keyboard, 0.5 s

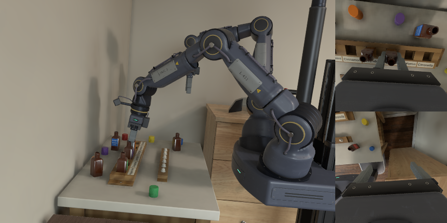R 111 140 1475, 0 100 0, 2 0 100, 110. L -111 327 1114, -17 99 1, 2 0 100, 30. Base. Camera 383, 1 17 99, 100 -8 0

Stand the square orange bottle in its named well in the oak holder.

L> f9 x10
